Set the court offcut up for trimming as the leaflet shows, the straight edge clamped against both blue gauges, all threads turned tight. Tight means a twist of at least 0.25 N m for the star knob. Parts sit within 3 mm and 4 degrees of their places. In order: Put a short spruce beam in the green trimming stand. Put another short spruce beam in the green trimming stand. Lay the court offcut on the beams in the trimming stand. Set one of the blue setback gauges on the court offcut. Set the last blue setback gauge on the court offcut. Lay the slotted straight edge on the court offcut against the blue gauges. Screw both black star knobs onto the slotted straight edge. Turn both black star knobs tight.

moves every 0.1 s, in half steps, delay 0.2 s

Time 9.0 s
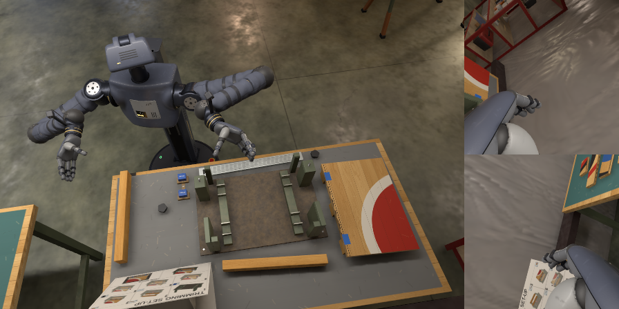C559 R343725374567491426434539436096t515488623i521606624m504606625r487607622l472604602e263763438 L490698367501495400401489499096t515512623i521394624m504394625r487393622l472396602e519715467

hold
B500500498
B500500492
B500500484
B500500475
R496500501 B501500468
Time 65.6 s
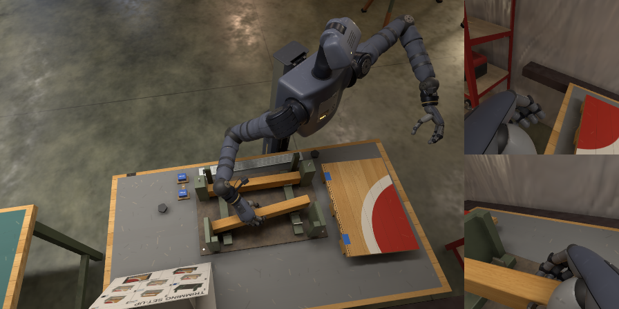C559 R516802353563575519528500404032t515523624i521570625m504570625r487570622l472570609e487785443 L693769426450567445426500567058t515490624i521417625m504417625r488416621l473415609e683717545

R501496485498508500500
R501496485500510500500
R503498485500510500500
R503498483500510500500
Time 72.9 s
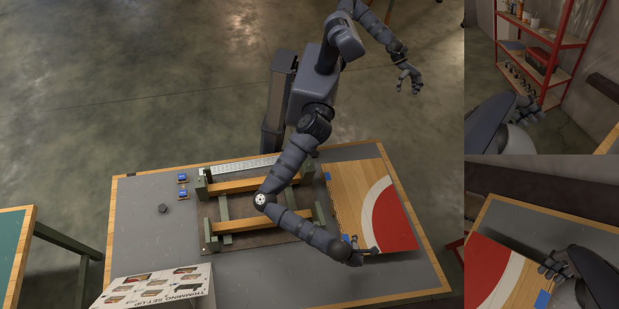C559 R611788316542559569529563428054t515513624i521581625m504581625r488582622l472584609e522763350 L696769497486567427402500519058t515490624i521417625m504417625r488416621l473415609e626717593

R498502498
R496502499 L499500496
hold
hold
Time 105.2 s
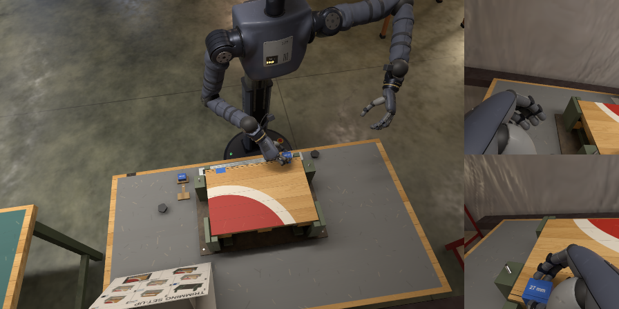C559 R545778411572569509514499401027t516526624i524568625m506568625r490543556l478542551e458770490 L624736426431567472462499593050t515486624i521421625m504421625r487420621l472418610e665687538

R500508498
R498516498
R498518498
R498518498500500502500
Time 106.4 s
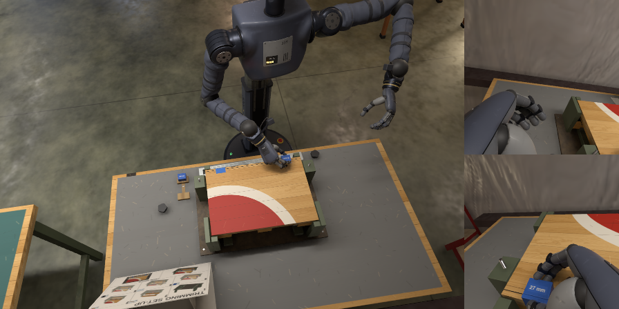C559 R545783410571569510514499401029t516524625i524568625m506568626r490543556l478542551e457770490 L624736426431567472462499593050t515486624i521421625m504421625r487420621l472418610e665687538

Rt500499500i500501500m500501500
Rt500498500i500502500m500502500
Rt500498500i500504500m500504500
Rt500497500i500505500m500505500
Rt500491500i500509500m500509500r500500503l500498504
Rt499493500r500499504l500499503
Rr500498507l501498506
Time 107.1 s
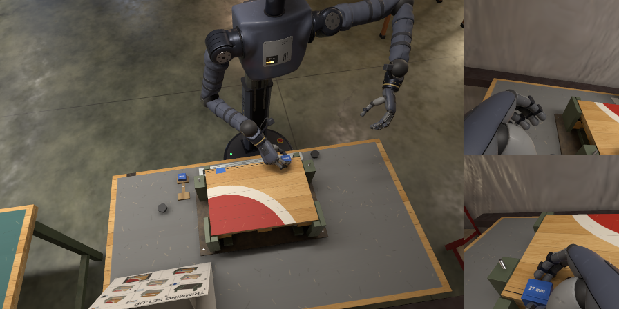C559 R545783410571569509514499401037t516521625i524572625m506572626r490543556l478542551e457770490 L624736426431567472462499593050t515486624i521421625m504421625r487420621l472418610e665687538

Rt500499500r500499504
Rr500501504l500500503
Rt500501500r500500502l500500502
Rr500500502
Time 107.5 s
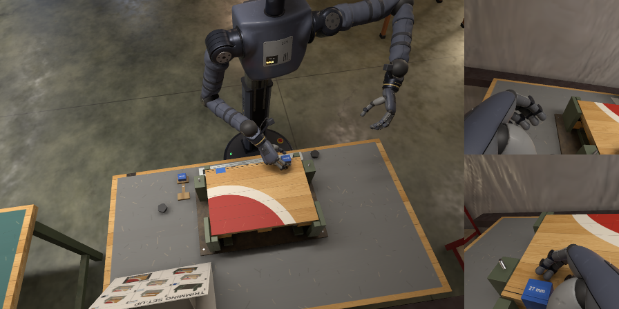C559 R545783410571569509514499401049t515515625i524579625m506578626r490541562l479539557e457770490 L624736426431567472462499593050t515486624i521421625m504421625r487420621l472418610e665687538

hold
R498496500r500499501l501500501
R496480501r500499501
R492464500
R485454497r500500501
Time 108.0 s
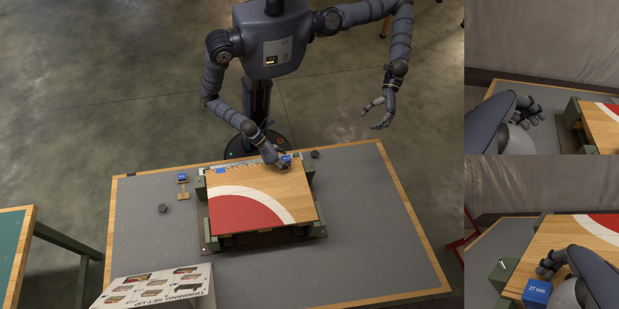C559 R545782410571569509514499401048t515515625i524579625m506579626r490541565l479539559e457770490 L624736426431567472462499593050t515486624i521421625m504421625r487420621l472418610e665687538

R475454499
R453464497498500502500
R428482498
R406496499501500504500
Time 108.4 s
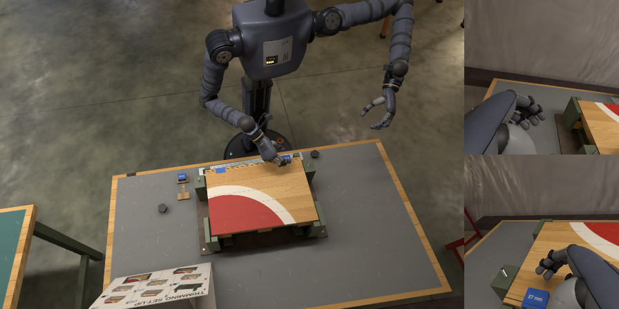C559 R540773409571570509514499401048t515515625i524579625m506579626r490541566l479539559e453769488 L624736426431567472462499593050t515486624i521421625m504421625r487420621l472418610e665687538

R392504499501500504500
R386504503499500504500
R387502505499500504500
R387500507499500504500
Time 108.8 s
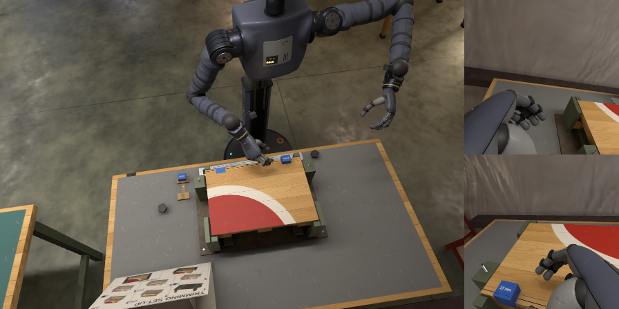C559 R519772409569572509513499401048t515515625i524579625m506579626r490541566l479539559e433759492 L624736426431567472462499593050t515486624i521421625m504421625r487420621l472418610e665687538

R387498508501500506500e424424538
R390496510e439426539
R394496511499500504500
R408496510499500504500
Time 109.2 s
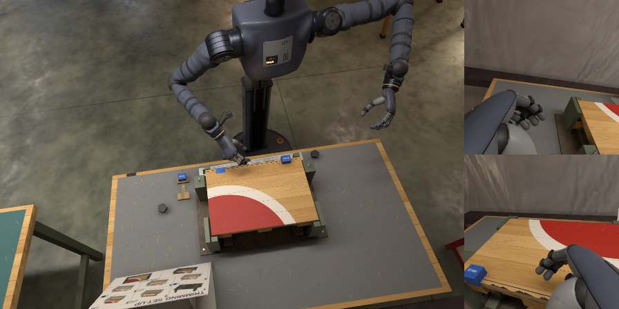C559 R494772411566574509513500401048t515515625i524579625m506579626r490541566l479539559e415742500 L624736426431567472462499593050t515486624i521421625m504421625r487420621l472418610e665687538

R424496509
R426500507500500502500
R420506508501500504500
R407516506501500504500
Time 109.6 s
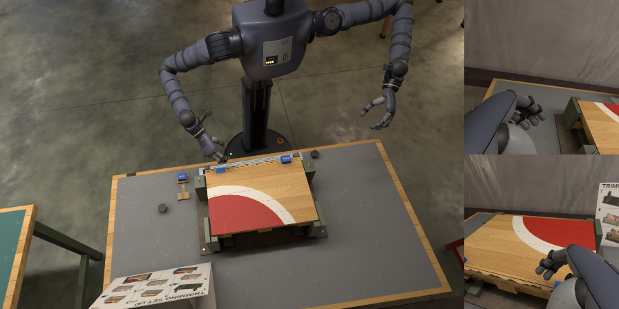C559 R474771413565576508513499401048t515515625i524579625m506579626r490541566l479539559e410732508 L624736426431567472462499593050t515486624i521421625m504421625r487420621l472418610e665687538

R397526505501500504500
R396540503501500504500
R400552500499500504500
R405562497499500504500
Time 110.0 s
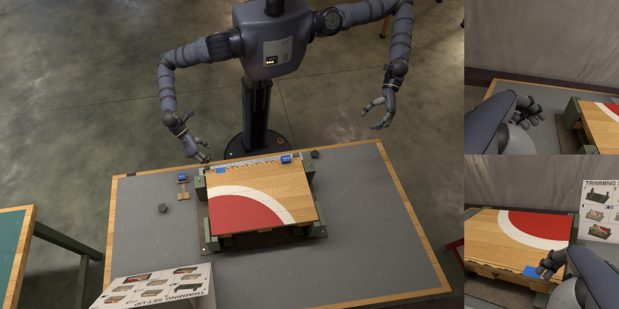C559 R453775414562578508513500401048t515515625i524579625m506579626r490541566l479539559e411731512 L624736426431567472462499593050t515486624i521421625m504421625r487420621l472418610e665687538

R413570493501500504500
R421578492501500504500
R426584488499500506500
R434584489
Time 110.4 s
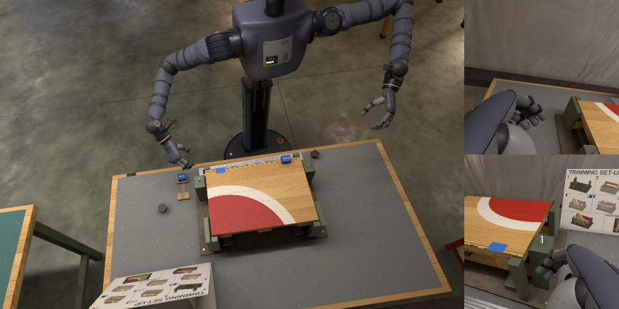C559 R433790413561579508513500401048t515515625i524579625m506579626r490541566l479539559e413737507 L624736426431567472462499593050t515486624i521421625m504421625r487420621l472418610e665687538

R443578489501500504500
R460560492
R474540495
R487520498
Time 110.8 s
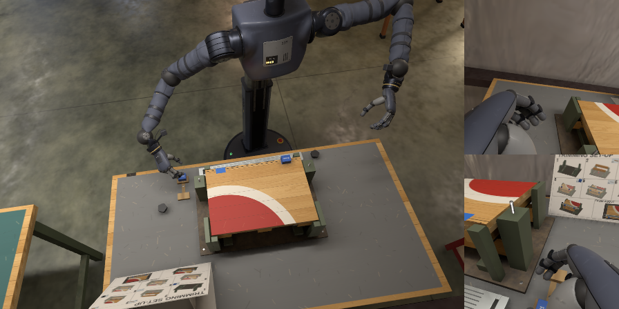C559 R419807410559580508513500401048t515515625i524579625m506579626r490541566l479539559e416744496 L624736426431567472462499593050t515486624i521421625m504421625r487420621l472418610e665687538

hold
hold
hold
R504520499
